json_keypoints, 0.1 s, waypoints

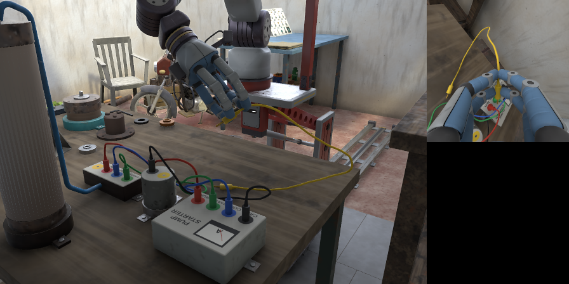R 873 344 201, 0 75 -66, 57 55 61, 0, tips 19 -4 148, 18 7 147, -18 11 146, -18 -11 145. Camera 1405 703 395, -73 -57 -38, -61 80 -1
{"arm": {"points": [873.4, 253.8, 280.1, 867.2, 338.2, 194.4, 878.6, 349.1, 206.7], "thumb": [18.5, -4.2, 147.5], "index": [18.4, 7.2, 147.5], "middle": [-18.4, 10.9, 145.6], "ring": [-18.4, -11.3, 145.3]}}

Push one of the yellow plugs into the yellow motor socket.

{"arm": {"points": [876.8, 213.1, 275.4, 877.9, 306.5, 199.3, 891.7, 314.8, 212.5], "thumb": [18.7, 14.4, 136.9], "index": [18.4, -19.2, 133.0], "middle": [-18.4, -10.2, 135.1], "ring": [-18.4, 9.4, 134.9]}}
